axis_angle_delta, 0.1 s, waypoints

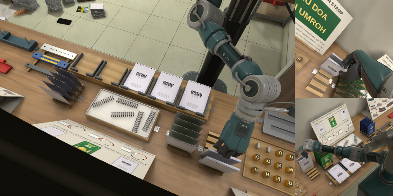R 687 71 200, -6 -3 -100, 100 4 -6, 14, tips 15 33 124, 21 61 125, 4 61 125, -12 63 121, -28 64 109. Base. Camera 949 -110 817, -46 -18 -87, -38 93 1

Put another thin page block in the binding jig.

position: 1.7 0.5 -0.8; rotation: 0.53 -0.48 -0.70 2.2; gripper: 1.4; thumb: 0.0 0.0 0.0; index: 0.0 0.0 0.0; middle: 0.0 0.0 0.0; ring: 0.0 0.1 0.0; little: 0.0 0.0 0.0
base: 0.0 0.0 0.0
